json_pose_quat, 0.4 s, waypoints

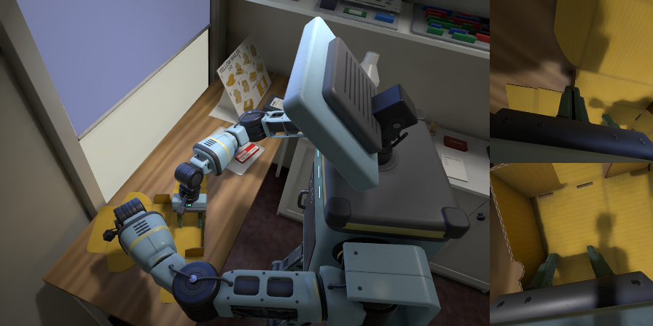R 445 -52 17, -5 28 -96, 98 18 0, 56. L 539 82 55, -9 -2 -100, 17 -98 0, 2. Base. Camera 256 494 987, 3 -67 -74, -99 -14 8
{"right": {"position": [0.445, -0.052, 0.017], "rotation": [0.110, -0.634, -0.759, -0.094], "gripper": 0.056}, "left": {"position": [0.539, 0.082, 0.055], "rotation": [0.005, 0.995, 0.088, -0.045], "gripper": 0.002}, "base": [0.000, 0.000, 0.000]}

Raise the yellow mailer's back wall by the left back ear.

{"right": {"position": [0.443, -0.053, 0.003], "rotation": [0.108, -0.634, -0.760, -0.094]}, "left": {"position": [0.528, 0.079, 0.063], "rotation": [0.003, 0.996, 0.088, -0.021], "gripper": 0.004}}
